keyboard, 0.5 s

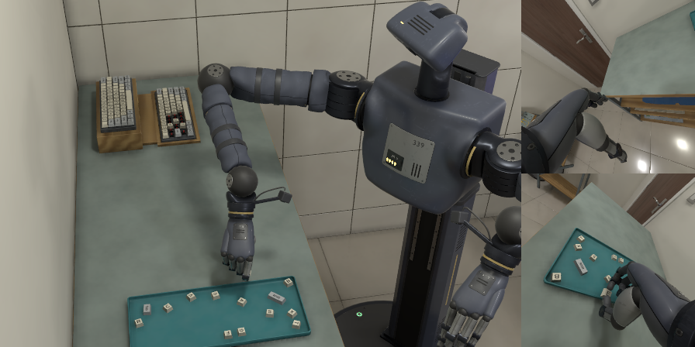R -28 1241 1241, 0 100 0, -5 0 -100, 4, tips 18 33 106, 18 59 108, 6 44 64, -10 41 57, -22 41 52. L 380 1061 921, 0 100 0, 68 0 74, 96, tips 15 12 123, 21 -106 124, 4 -106 125, -13 -107 122, -28 -104 102. Base. Camera 1284, 0 61 80, 100 -1 0

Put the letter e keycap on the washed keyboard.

R> a41 r13 w111 e12 x4 middle 0 1 -2
